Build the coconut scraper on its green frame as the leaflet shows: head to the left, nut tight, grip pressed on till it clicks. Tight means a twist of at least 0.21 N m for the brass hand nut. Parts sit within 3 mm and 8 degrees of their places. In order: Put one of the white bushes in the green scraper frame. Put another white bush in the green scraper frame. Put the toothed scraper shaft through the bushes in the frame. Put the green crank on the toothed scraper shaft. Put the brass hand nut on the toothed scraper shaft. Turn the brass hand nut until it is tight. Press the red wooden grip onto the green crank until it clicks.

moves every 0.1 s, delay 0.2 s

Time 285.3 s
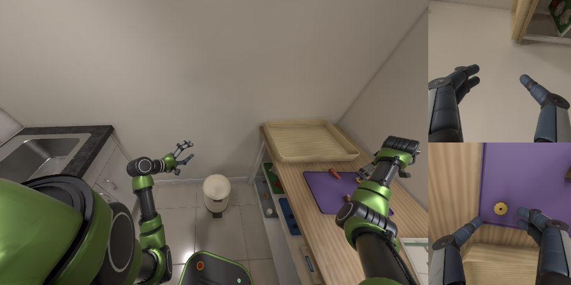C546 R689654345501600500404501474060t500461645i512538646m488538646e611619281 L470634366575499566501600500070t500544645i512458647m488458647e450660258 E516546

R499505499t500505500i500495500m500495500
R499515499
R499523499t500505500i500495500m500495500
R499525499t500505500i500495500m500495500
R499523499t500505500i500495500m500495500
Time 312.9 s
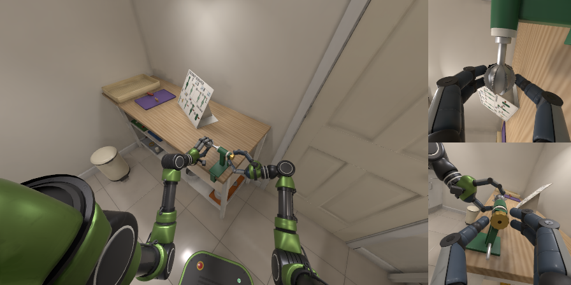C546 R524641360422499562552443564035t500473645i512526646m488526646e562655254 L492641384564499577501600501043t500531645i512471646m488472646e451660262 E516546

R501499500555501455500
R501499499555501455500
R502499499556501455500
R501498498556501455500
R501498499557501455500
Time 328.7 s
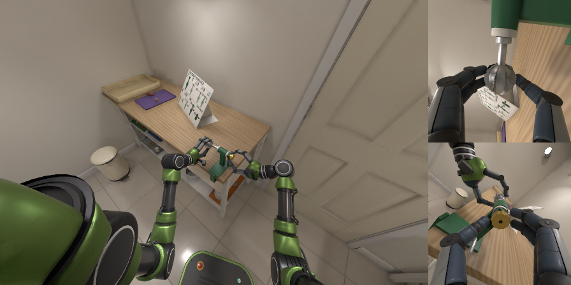C546 R523641360421499562528411535035t500473645i512526647m488526647e560656251 L492641384563499577501600501043t500532645i512472646m488473646e451660262 E516546

R501499499556501455500
R502499499556501455500
R501499499556501455500
R501498498556501456500
R501498498551501461500
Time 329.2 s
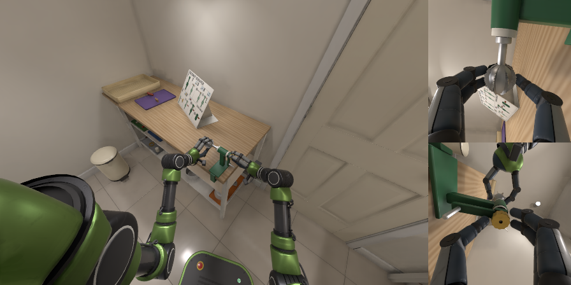C546 R524641361421500561469414459035t500473645i512526647m488526647e558659238 L492641384563499577501600501043t500532645i512472646m488473646e451660262 E516546

R501498498543501467500
R501499499529502479500
R501500499
R501500499506501496500
hold
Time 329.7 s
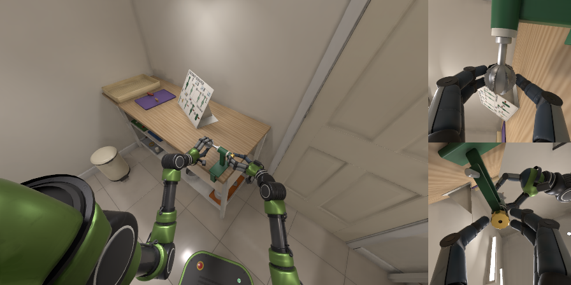C546 R524640361421500562440474424035t500473645i512526647m488526647e557660230 L492641384563499577501600501043t500532645i512472646m488473646e451660262 E516546

hold
hold
R500499498500500501500t500504500i500495500m500495500 Li500519494
hold
R500499498499500501500t500504500i500495500m500495500
R500499499498500501500t500504500i500495500m500495500
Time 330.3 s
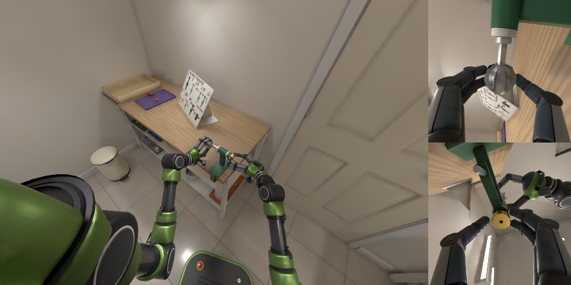C546 R524640361422500562440477424030t500476645i512523647m488523647e557660229 L492641384563499577501600501043t500532645i512472646m488473646e451660262 E516546

R501499499497500502500t500504500i500495500m500495500
R501500499494500505500t500500501i500499500m500499500
R501500499485500512500t500508497i500493497m500494497
R500500499475500520500t500517493i500487495m500487495
R500500499462500530500t500523489i500483493m500482493
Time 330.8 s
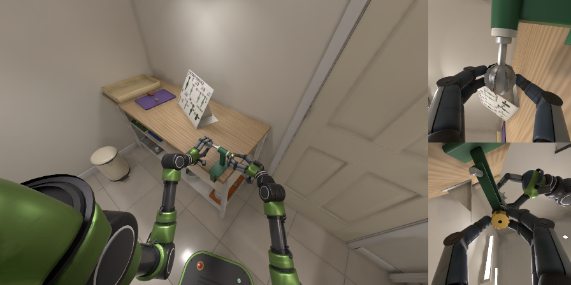C546 R524641361422500562442465427024t500479645i512519646m488520646e557660230 L492641384563499577501600501043t500532645i512472646m488473646e451660262 E516546

R500500498453500537500
R501500498447500542500t500521491i500482493m500482493
R500499498445499543500t500520492
R500499497444499544500
R500499497444498544500
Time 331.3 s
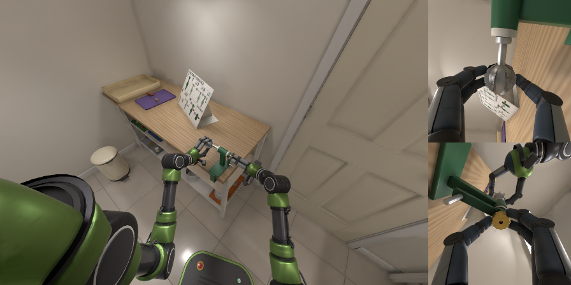C546 R524641361422499562473410465022t500481644i512519646m488519646e558659240 L492641384563499577501600501043t500532645i512472646m488473646e451660262 E516546

R500499497444498544500
R500499497444498544500
R501499497444498544500
R501498497444498544500
R501498498444498544500
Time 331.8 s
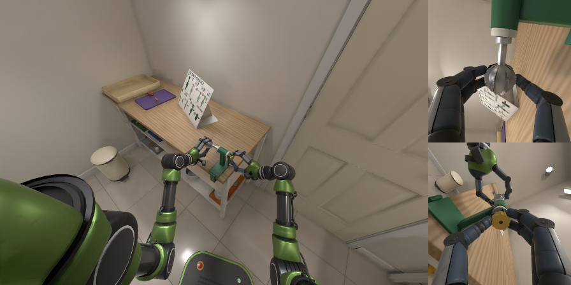C546 R523641360422499563533414540022t500480644i512519646m488519646e561656252 L492641384563499577501600501043t500532645i512472646m488473646e451660262 E516546

R501498498444499544500
R501498498444499545500
R501498497444499545500
R501498497444499545500
R501498498444499545500
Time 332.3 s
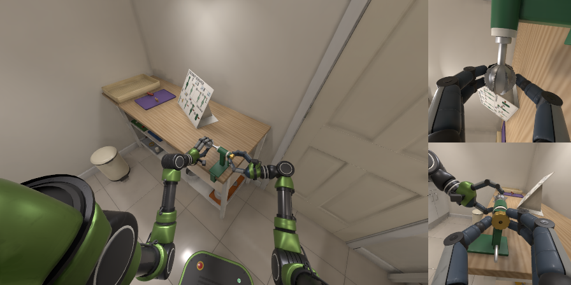C546 R523640360422500563563497578022t500480644i512519646m488519646e562655255 L492641384563499577501600501043t500532645i512472646m488473646e451660262 E516546

R501498498445499545500
R501498498445499545500
R501498498445499546500
R502498498444500546500
R502498498444500546500
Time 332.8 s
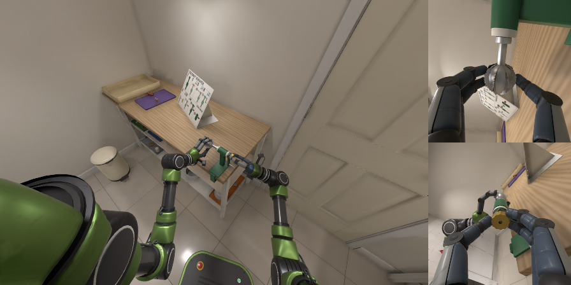C546 R523640360421501562535582544022t500480644i512519646m488519646e560657248 L492641384563499577501600501043t500532645i512472646m488473646e451660262 E516546

R502499499444500545500
R501499499445500545500
R502499499446501544500
R501499498450501540500
R501499498458502534500
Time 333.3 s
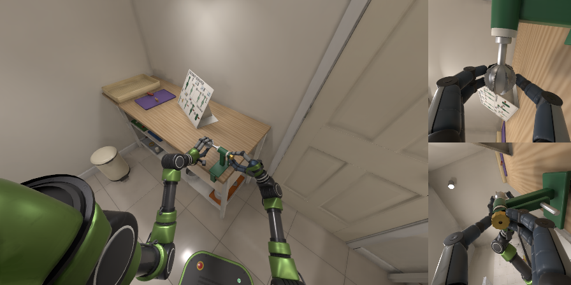C546 R523640361420500561471588462022t500480644i512519646m488519646e558659235 L492641384563499577501600501043t500532645i512472646m488473646e451660262 E516546

R502498498472502523500
R502498499
hold
hold
hold
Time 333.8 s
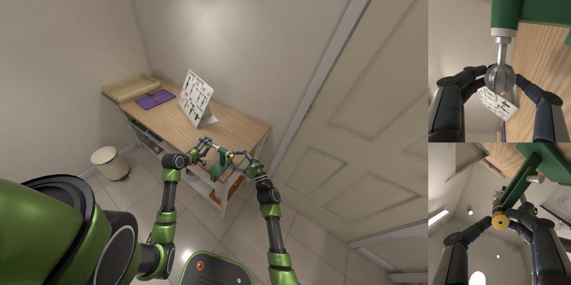C546 R524640361421499562451562438022t500480644i512519646m488519646e557660229 L492641384564499577501600501043t500532645i512472646m488473646e451660262 E516546

hold
hold
Rt500511496i500491497m500491497
R501499498501500499500t500501500i500499500m500499500
R501499498502500498500t500499500i500501500m500501500
R501499498505500496500t500497500i500502500m500502500
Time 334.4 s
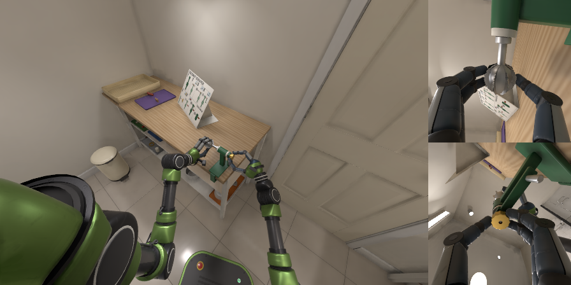C546 R524640361421500562452562439023t500479645i512519646m488520646e557660229 L492641384563499577501600501043t500532645i512472646m488473646e451660262 E516546

R501499498515500489500t500497500i500503500m500503500
R500499498526500480500t500497500
R500499498538500470500t500499500i500502500m500502500
R500498498548501463500t500499500i500502500m500502500
R501498498554500459500t500499500i500502500m500502500
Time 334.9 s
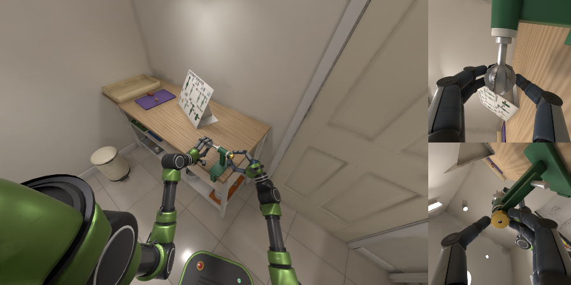C546 R523640361421501562470587461031t500475645i512523646m488523646e557660232 L492641384563499577501600501043t500532645i512472646m488473646e451660262 E516546

R501498498556500457500t500498500i500502500m500502500
R501499498556500456500
R500499498556500456500m500501500
R500500498556499455500
R500500498556499455500
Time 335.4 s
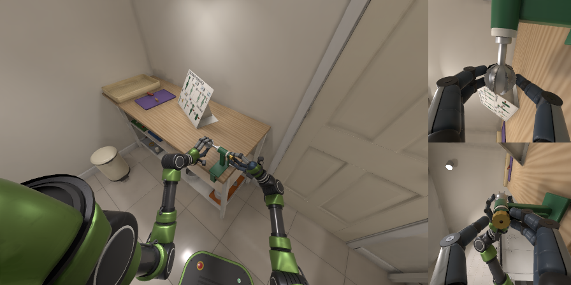C546 R523640360422500563523593528035t500474645i512525646m488525646e559658244 L492641384563499577501600501043t500532645i512472646m488473646e451660262 E516546

R500501498556499455500
R500501498556499455500
R500501499556499455500
R500500499555499455500
R500500499555500455500
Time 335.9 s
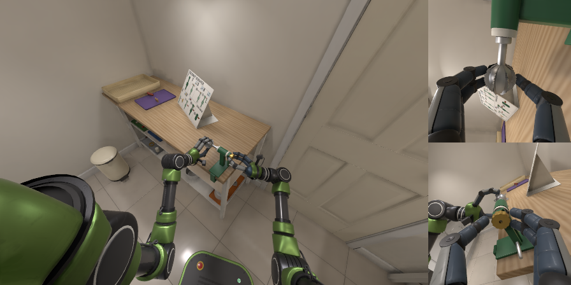C546 R523641360422499562562509578035t500473645i512526646m488526646e562655254 L492641384563499577501600501043t500532645i512472646m488473646e451660262 E516546

R501500499555500455500
R501500499556500455500
R501500499556500455500
R501500499556500455500
R501499499556500455500
